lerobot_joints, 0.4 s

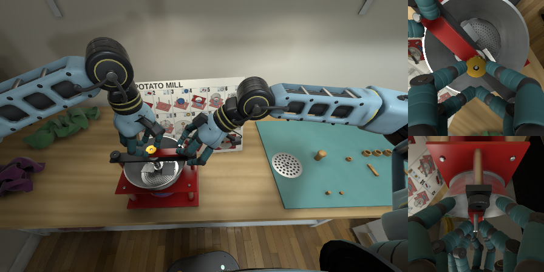R joints 94 53 -90 127 -78 49 78, 393 -7 1056, 8 67 -74, -99 12 0, 50, tips 19 -33 131, 19 33 131, -19 11 132, -19 -13 131. L joints 93 36 -78 110 -83 102 -155, 415 97 1066, 0 0 -100, -65 76 0, 19, tips 19 18 130, 19 -18 131, -19 -6 126, -19 5 127. Torso joints 713. Base. Camera 131 -13 1410, 64 -11 -76, -16 -99 0
{"right_j1.pos": 93.9, "right_j2.pos": 52.9, "right_j3.pos": -90.3, "right_j4.pos": 126.5, "right_j5.pos": -78.5, "right_j6.pos": 49.1, "right_j7.pos": 77.8, "right_grip.pos": 45, "right_thumb_x.pos": 18.7, "right_thumb_y.pos": -33.4, "right_thumb_z.pos": 131.1, "right_index_x.pos": 18.6, "right_index_y.pos": 32.9, "right_index_z.pos": 130.8, "right_middle_x.pos": -18.6, "right_middle_y.pos": 10.8, "right_middle_z.pos": 131.6, "right_ring_x.pos": -18.6, "right_ring_y.pos": -12.7, "right_ring_z.pos": 131.4, "left_j1.pos": 93.1, "left_j2.pos": 36.4, "left_j3.pos": -77.9, "left_j4.pos": 110.2, "left_j5.pos": -82.8, "left_j6.pos": 102.0, "left_j7.pos": -154.9, "left_grip.pos": 17, "left_thumb_x.pos": 18.9, "left_thumb_y.pos": 17.7, "left_thumb_z.pos": 130.5, "left_index_x.pos": 18.6, "left_index_y.pos": -17.6, "left_index_z.pos": 130.8, "left_middle_x.pos": -18.6, "left_middle_y.pos": -6.2, "left_middle_z.pos": 126.4, "left_ring_x.pos": -18.6, "left_ring_y.pos": 5.2, "left_ring_z.pos": 126.9, "t1.pos": 713.2, "forward.pos": 0.0, "left.pos": 0.0, "turn_left.pos": 0.0}

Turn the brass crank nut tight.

{"right_j1.pos": 93.9, "right_j2.pos": 52.9, "right_j3.pos": -90.3, "right_j4.pos": 126.6, "right_j5.pos": -78.5, "right_j6.pos": 49.1, "right_j7.pos": 77.8, "right_grip.pos": 45, "right_thumb_x.pos": 18.7, "right_thumb_y.pos": -33.5, "right_thumb_z.pos": 131.1, "right_index_x.pos": 18.6, "right_index_y.pos": 33.6, "right_index_z.pos": 130.7, "right_middle_x.pos": -18.6, "right_middle_y.pos": 14.5, "right_middle_z.pos": 130.5, "right_ring_x.pos": -18.6, "right_ring_y.pos": -12.5, "right_ring_z.pos": 131.3, "left_j1.pos": 92.9, "left_j2.pos": 36.0, "left_j3.pos": -77.5, "left_j4.pos": 109.9, "left_j5.pos": -83.1, "left_j6.pos": 102.3, "left_j7.pos": -162.8, "left_grip.pos": 4, "left_thumb_x.pos": 18.7, "left_thumb_y.pos": 4.3, "left_thumb_z.pos": 125.4, "left_index_x.pos": 18.6, "left_index_y.pos": 4.6, "left_index_z.pos": 121.5, "left_middle_x.pos": -18.6, "left_middle_y.pos": 3.1, "left_middle_z.pos": 121.6, "left_ring_x.pos": -18.6, "left_ring_y.pos": -3.6, "left_ring_z.pos": 122.4, "t1.pos": 713.3, "forward.pos": 0.0, "left.pos": -0.1, "turn_left.pos": 0.0}
